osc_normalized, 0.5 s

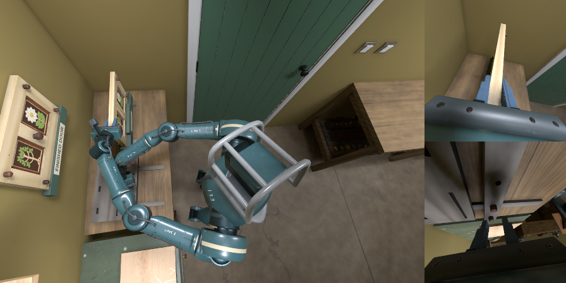R 490 124 75, -39 59 -71, -83 -56 -1, 30. L 634 -190 259, 28 -80 -52, -94 -33 0, 22. Base. Camera 200 132 1132, -6 -36 -93, -97 -19 13

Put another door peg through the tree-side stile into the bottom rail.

[-0.008, -0.005, -0.146, 0.000, 0.000, 0.000, 0.55, 0.000, 0.000, 0.000, 0.000, 0.000, 0.000, 0.82, 0.000, 0.000, 0.000]
